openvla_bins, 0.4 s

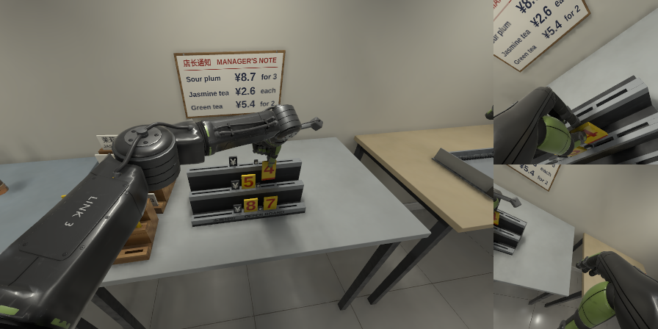R 389 -47 274, 0 80 61, 15 -60 79, 96, tips 15 -12 123, 21 106 124, 4 106 125, -13 107 122, -28 104 102. L 74 -11 673, 0 78 63, 26 60 -75, 0, tips 15 -35 125, 17 -51 125, 7 -45 65, -10 -42 57, -22 -41 52. Base. Head 9 37. Camera 604, 0 -79 -61

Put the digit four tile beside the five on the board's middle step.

128 128 128 128 128 128 255 128 128 128 128 128 128 128 128 128 128 128 128 128 128 128 129 132 131 128 128 128 1 128 128 128 128 128 128 128 128 128 128 128 128 128 128 128 128 128 128 128 128
